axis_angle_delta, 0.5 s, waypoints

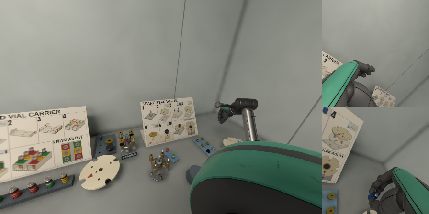R 215 -747 1056, 8 -19 -98, 56 -80 20, 6, tips 15 37 123, 24 56 124, 6 59 124, -10 43 55, -22 42 51. L 461 110 1293, -24 -97 1, -95 23 -19, 96, tips 15 12 123, 21 -106 124, 4 -106 125, -13 -107 122, -28 -104 102. Base. Head -46 22. Camera 98 -67 1387, 62 -67 -41, -71 -70 5

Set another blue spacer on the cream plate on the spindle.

right position: -7.2 -7.9 -9.2; rotation: 0.83 0.29 -0.48 13.3; gripper: 0.0; thumb: 0.3 2.3 -1.0; index: -0.2 -1.1 -0.4; middle: -0.1 -1.3 -0.7; ring: -0.1 0.0 0.1; little: 0.1 -0.1 0.1
left position: 0.0 0.0 0.0
base: 0.0 0.0 0.0
